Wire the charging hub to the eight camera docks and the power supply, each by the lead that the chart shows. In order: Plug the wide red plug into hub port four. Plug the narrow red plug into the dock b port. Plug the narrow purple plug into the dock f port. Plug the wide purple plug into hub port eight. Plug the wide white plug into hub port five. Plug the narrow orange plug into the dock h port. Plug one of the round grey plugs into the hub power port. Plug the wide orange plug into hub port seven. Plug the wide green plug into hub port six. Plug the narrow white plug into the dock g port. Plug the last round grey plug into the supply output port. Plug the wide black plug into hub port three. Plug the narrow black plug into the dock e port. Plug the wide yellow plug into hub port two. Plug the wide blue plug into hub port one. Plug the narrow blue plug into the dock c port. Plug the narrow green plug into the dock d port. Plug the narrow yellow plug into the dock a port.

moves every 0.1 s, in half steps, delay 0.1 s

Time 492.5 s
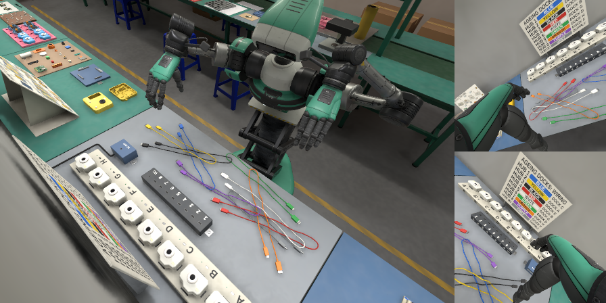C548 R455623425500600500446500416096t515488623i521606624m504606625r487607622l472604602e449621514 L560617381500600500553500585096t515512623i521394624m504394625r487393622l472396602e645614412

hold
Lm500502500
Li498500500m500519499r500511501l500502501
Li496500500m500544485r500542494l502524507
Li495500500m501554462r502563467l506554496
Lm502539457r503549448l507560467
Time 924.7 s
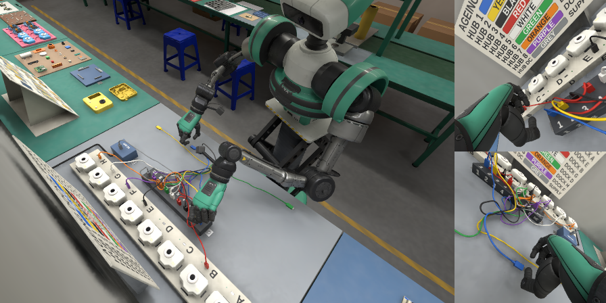C548 R469687435500600500433500426011t518528607i518565608m506543574r490540566l478539560e503651535 L489669341503597475568517571014t517473607i517433608m506456574r490460566l479461559e584663367

L501486525482556508500
L500492529482558508500
L500492529482560508500
L500492529482560508500
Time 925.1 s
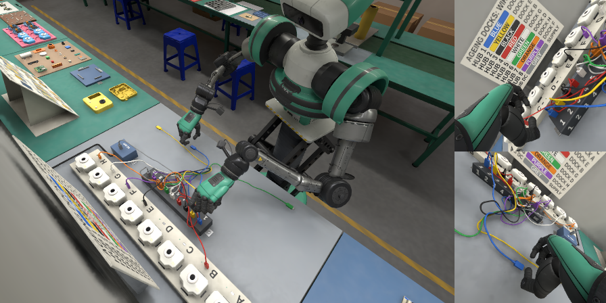C548 R469687435500600500433500426011t518528607i518565608m506543574r490540566l478539560e503651535 L489666345488593466586527543014t517473607i517433608m506456574r490460566l479461559e594662362

L500492529482560508500
L500492529482560508500
L500492529484558507500
L500492527484556507500
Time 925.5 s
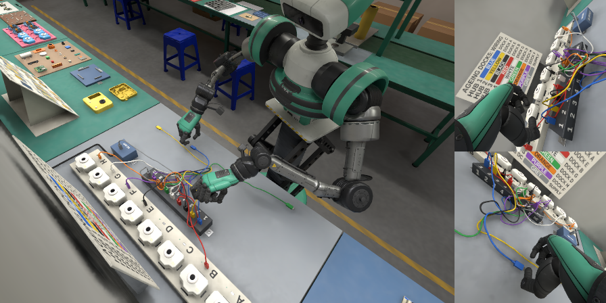C548 R469687435500600500433500426011t518528607i518565608m506543574r490540566l478539560e503651535 L489664352466586463594535496014t517473607i517433608m506456574r490460566l479461559e609656354

L498492528484556509500
L498492530484560509500
L499492533482562508500
L500490531482562506500
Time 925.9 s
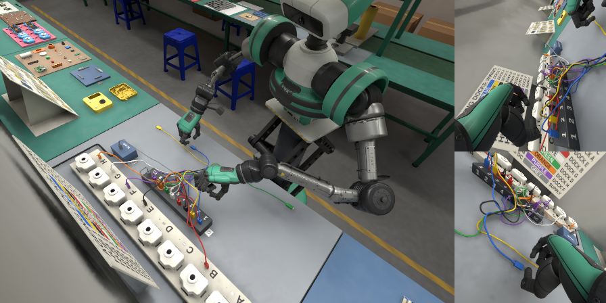C548 R469687435500600500433500426011t518528607i518565608m506543574r490540566l478539560e503651535 L488663358448580470582536456014t517473607i517433608m506456574r490460566l479461559e615644345

L500492529484560507500
L500490527484560507500
L500492527484560509500
L500490529484562509500
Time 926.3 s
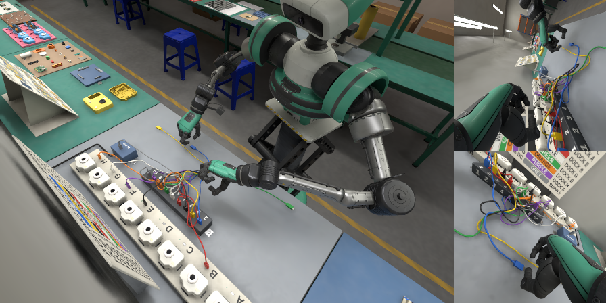C548 R469687435500600500433500426011t518528607i518565608m506543574r490540566l478539560e503651535 L488661363437575481560533427014t517473607i517433608m506456574r490460566l479461559e615636340

L500490531484562509500
L499488533484562509500
L500492531482560508500
L500492531482560508500
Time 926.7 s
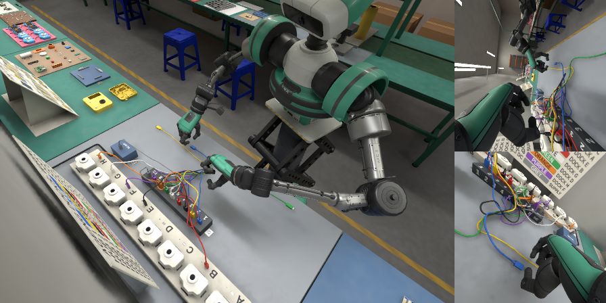C548 R469687435500600500433500426011t518528607i518565608m506543574r490540566l478539560e503651535 L488659370428570501523525406014t517473607i517433608m506456574r490460566l479461559e609638341

L500492529482560506500
L502490531482558506500
L502492529482556506500
L500494527485550505500
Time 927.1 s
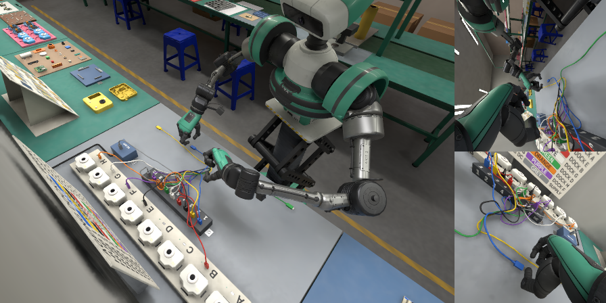C548 R469687435500600500433500426011t518528607i518565608m506543574r490540566l478539560e503651535 L488657378429567524477511403014t517473607i517433608m506456574r490460566l479461559e594640342

L500494518489538504500
L499496512491524502500
L501498506496512501500
hold
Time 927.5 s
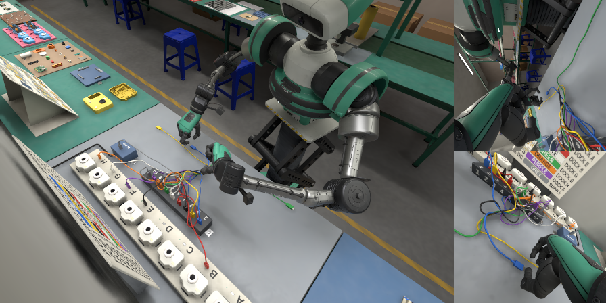C548 R469687435500600500433500426011t518528607i518565608m506543574r490540566l478539560e503651535 L488656382435567536454502411014t517473607i517433608m506456574r490460566l479461559e587639343

hold
hold
R498512500
R498526502
R500538502500502500500
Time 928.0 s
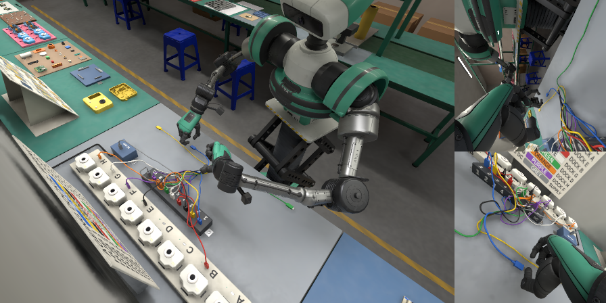C548 R468689435500600500432500426011t518528607i518565608m506543574r490540566l478539560e504652535 L489656382435567536453502412014t517473607i517433608m506456574r490460566l479461559e587639343

R500540500
R500534500
R500526500
R500518500
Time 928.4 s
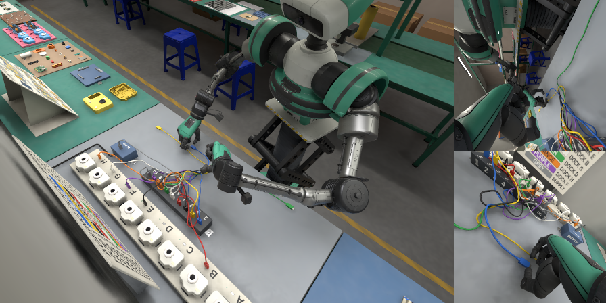C548 R468696435500600500432500427011t518528607i518565608m506543574r490540566l478539560e506653536 L489656382435567536453502412014t517473607i517433608m506456574r490460566l479461559e587639343

R500514500
R502510500500500500500i499501500
hold
hold
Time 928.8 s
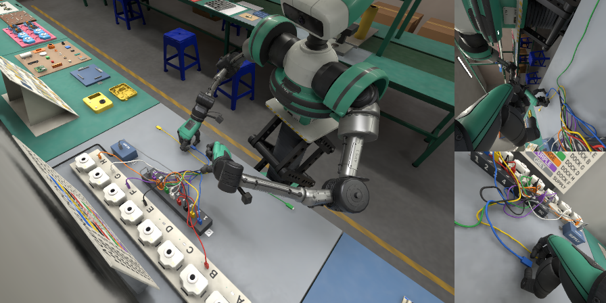C548 R468697435499600499432499427011t517528606i518565607m506543574r490540566l478539560e506654536 L489656382435567536453502412014t517473607i517433608m506456574r490460566l479461559e587639343

hold
Rt500505500i500497501
hold
Ri500496501
Ri500496501
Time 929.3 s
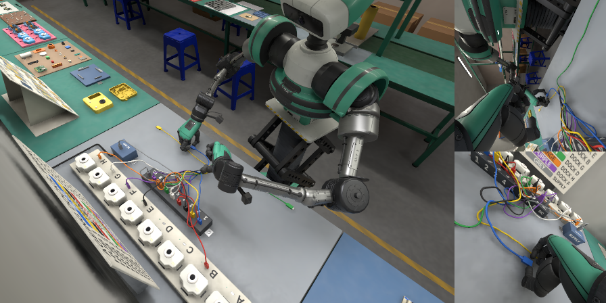C548 R468697435499600499432499427006t517532606i518564607m506543574r490540566l478539560e506654536 L489656382435567536453502412014t517473607i517433608m506456574r490460566l479461559e587639343

Rt500502500i500496500
Ri500495500
Rt500502500
Rt500502500
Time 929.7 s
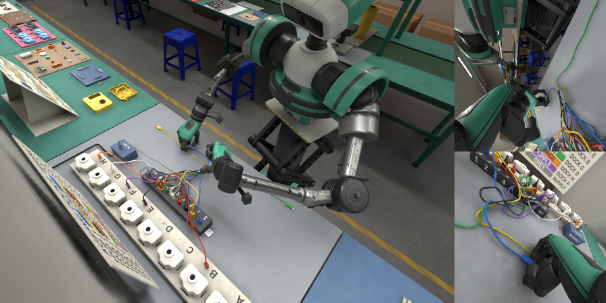C548 R468697435499600499432499427003t517534606i518561607m506543574r490540566l478539560e506654535 L489656382435567536453502412014t517473607i517433608m506456574r490460566l479461559e587639343

Rt500498500i500500501
Rt501501499i501497499m500500499r500500499l501500499
Rt501503498i501495498m500500497r500500497l501500497
Rt501505497i501494497
Ri501494498m500500497r500500497l501500497
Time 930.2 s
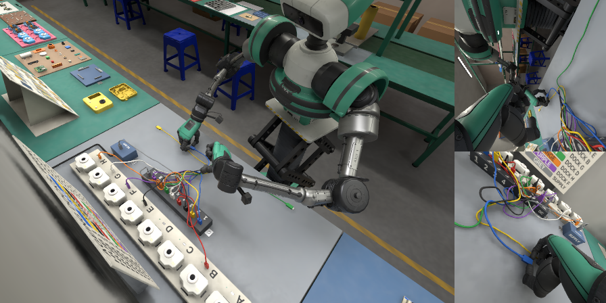C548 R468698435499600499432499427001t518535605i518560606m506543572r490540563l479539557e506654535 L489656382435567536453502412014t517473607i517433608m506456574r490460566l479461559e587639343

Rm500500497r500500497
Rm500500497l501500498
Rm500500497r500500497l500500498
R503506503m500500497l500500498
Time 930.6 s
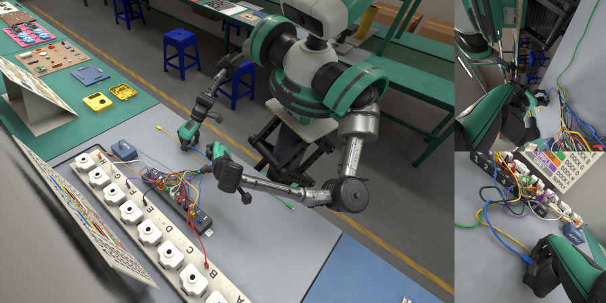C548 R468698435499600499432499427001t518536605i519560607m506543568r490540560l479539555e506654535 L489656382435567536453502412014t517473607i517433608m506456574r490460566l479461559e587639343

Rt500506498i501493498m500500497r500501497l500500498
R503500503t501511495i502488495m500501498l500501498
R503490503500500498500t502516491i503484491m500501498
R507468495495498493500i503483491m500501498r500501499l500501499
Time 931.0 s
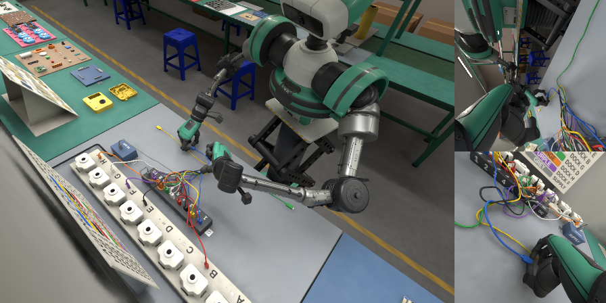C548 R468697435500600500432499427001t518536605i519560607m506544565r490541558l479540552e506654536 L489656382435567536453502412014t517473607i517433608m506456574r490460566l479461559e587639343

R509446486491494486500t502517490i503483490m500501498l500501499
R517432469483490474500r500501499
R526434454477486464500r499501499l500501499
R533446442470484459500r499501499 L499498512
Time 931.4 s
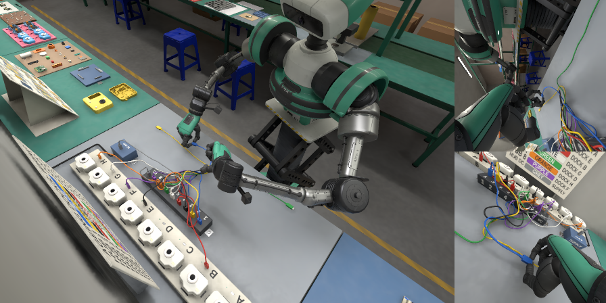C548 R472685429516598490436502423001t518536606i519559608m506545563r490542556l478541551e503652534 L489656382435567536453502412014t517473607i517433608m506456574r490460566l479461559e587639343

R537460434468484456500 L498494528
R541468431467484454500 L496486556e491500502
R542470429467482452500 L496482577
R541472431467484454500 L496486587
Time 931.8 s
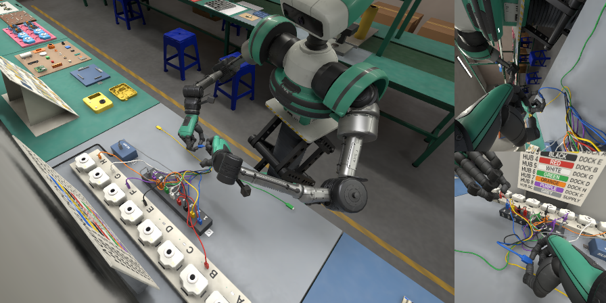C548 R480679417543587475445503416001t518536606i519559608m506545563r490542556l478542551e502655528 L488655389435567536453502412014t517473607i517433608m506456574r490460566l479461559e586639344

R538474437470486457500 L497498581500500500500
R529482451476488468500 L500516555
R519488467484492480500 L502532529
R510494484492498490500 L504534509
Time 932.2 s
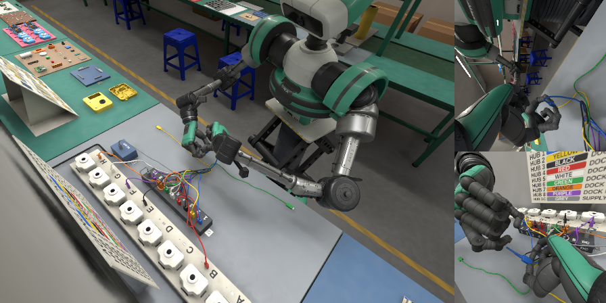C548 R487674405566567466454500411001t518536606i519559608m506545563r490542556l478542551e503661517 L488656403435567536454502411014t517473607i517433608m506456574r490460566l479461559e583641346

L503524503
L502512498
R500500502500500500500
hold
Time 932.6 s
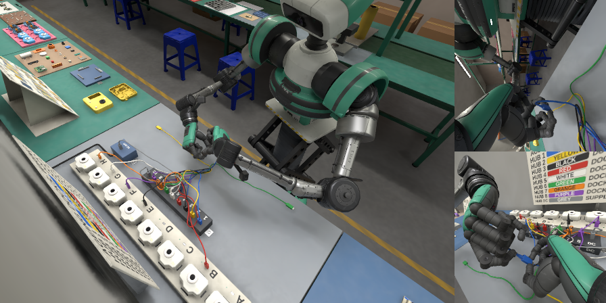C548 R488673404568564465455500411001t518536606i519559608m506545563r490542556l478542551e504662515 L488660404435567536454502411014t517473607i517433608m506456574r490460566l479461559e584644347

R500500500
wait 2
L499508504497498497500
L500516508495496495500
L499526512492494490500
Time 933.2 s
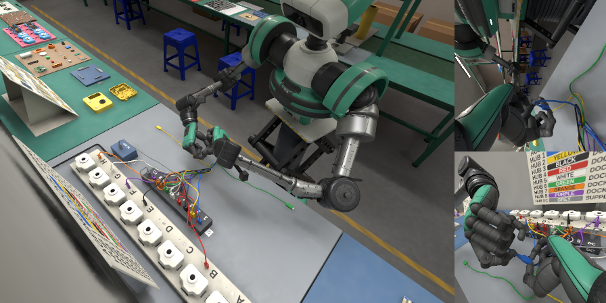C548 R488673404568564465455500411001t518536606i519559608m506545563r490542556l478542551e504662515 L488661404435568535454502411014t517473607i517433608m506456574r490460566l479461559e584644347

L499532512492494490500
L498532510493496492500
L499528506497496495500
L498520502498498498500
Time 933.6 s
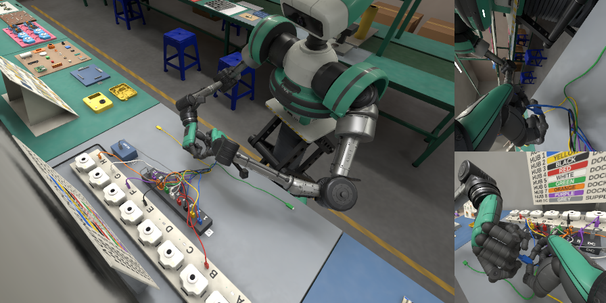C548 R488673404568564465455500411001t518536606i519559608m506545563r490542556l478542551e504662515 L488667406438573529457500410014t517473607i517433608m506456574r490460566l479461559e583644348

L498516500
hold
hold
hold
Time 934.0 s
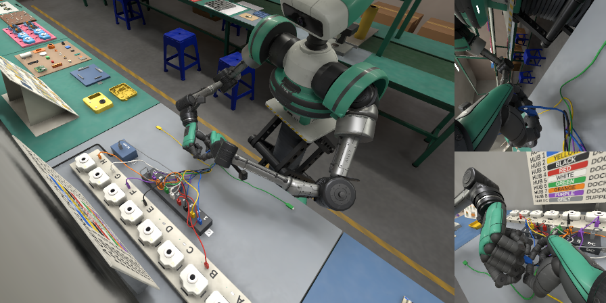C548 R488673404568564465455500411001t518536606i519559608m506545563r490542556l478542551e504662515 L488670406439574528458500409014t517473607i517433608m506456574r490460566l479461559e583645348

Lt500497500i500503500
Lt500495500i500505500
hold
Li501505500
Lt500498500i501505500
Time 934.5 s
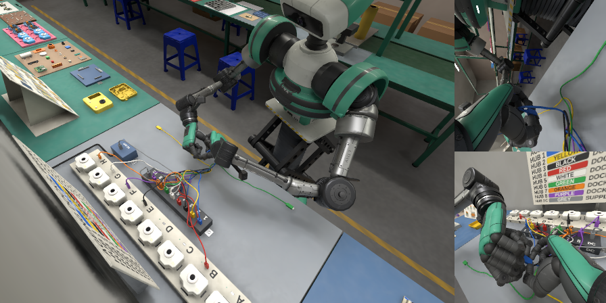C548 R488673404568564465455500411001t518536606i519559608m506545563r490542556l478542551e504662515 L488670406439574528458500409007t517469607i518438608m506456574r490460566l479461559e583645348

Lt500503500i501505500
Li500505500
Li500505500
Lt500496498i500503498
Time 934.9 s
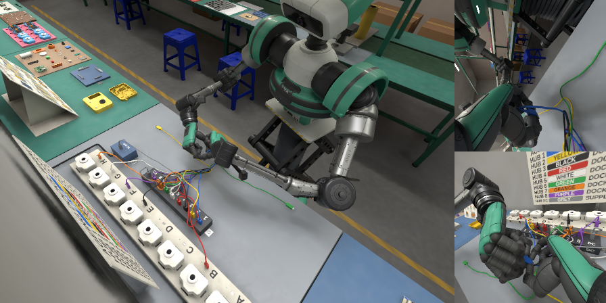C548 R488673404568564465455500411001t518536606i519560608m506545563r490542556l478542551e504662515 L488670406439574528458500409006t517471607i518443609m506456574r490460566l479461559e583645348

L500500500t501486494i502511493m500500498r500500497l500500498
Lt502479490i504517488m500500497
Lt503478488i505520486m500500497r500500497l501500497
Lt503478487m500500497r500500497
